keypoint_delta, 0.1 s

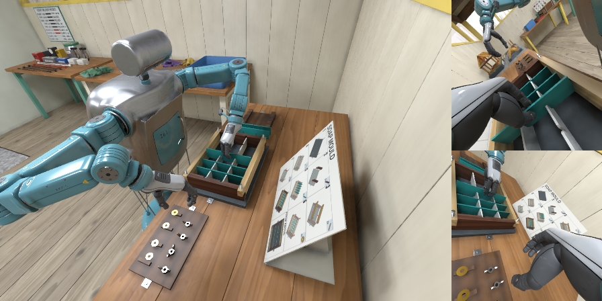R -173 488 377, 0 100 0, 97 0 22, 52, tips 15 13 124, 21 80 125, 4 80 125. L -31 581 694, -4 100 -7, 35 8 93, 0, tips 15 -39 124, 21 -52 125, 4 -53 125. Base. Camera 660, -4 63 78, 100 7 0

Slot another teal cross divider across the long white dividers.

R500500500495499499504499501t500500500i500500500m500500500 L500515501501500500501500500t501487495i499510496m501504498 B500500500
